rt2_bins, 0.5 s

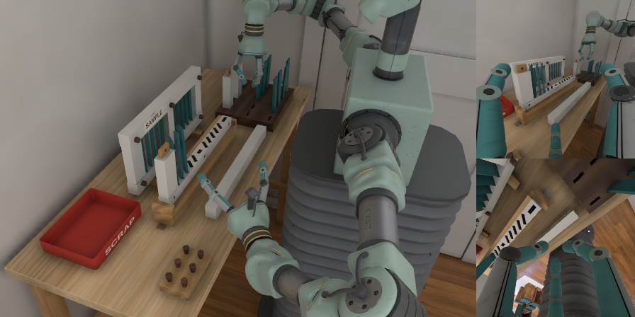R 404 -275 197, -2 16 -99, -98 -17 -1, 27, tips 0 -21 147, 18 11 146, -18 11 146. L 320 235 197, 55 -83 6, -74 -46 50, 142, tips 0 82 147, 71 -41 147, -71 -41 147. Base. Camera 124 945 847, 20 -76 -61, -96 -27 2

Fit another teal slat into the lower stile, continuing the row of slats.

0 97 41 120 127 128 93 206 128 128 128 129 128 128 128 128 128 128 128 128 128 128 128 0 128 128 128 128 128 128 128 128 128 128 128 128
